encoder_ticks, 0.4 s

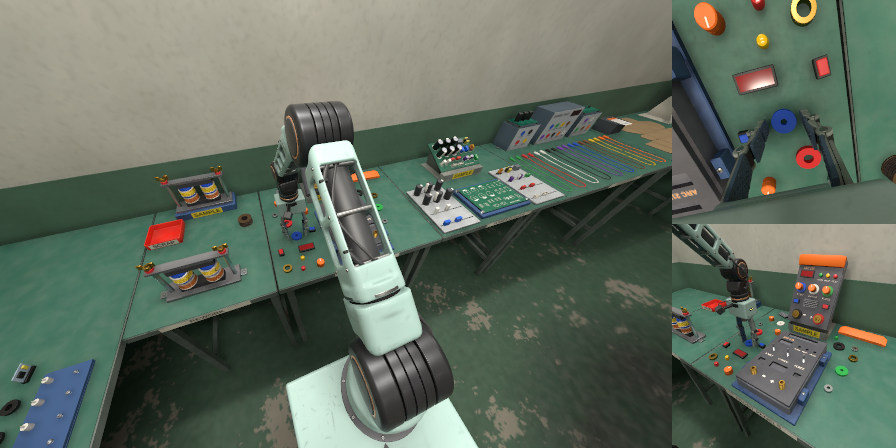R joints 0 50 5 84 -5 46 9, 597 30 24, -1 0 -100, 5 100 0, 57. Torso joints 324. Base. Camera -5 105 682, 64 -26 -72, -37 -93 0
2053,2618,2107,3009,1986,2576,2154,57,324,0,0,2048

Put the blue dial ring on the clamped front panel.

2053,2617,2107,3010,1986,2575,2154,25,324,0,0,2048
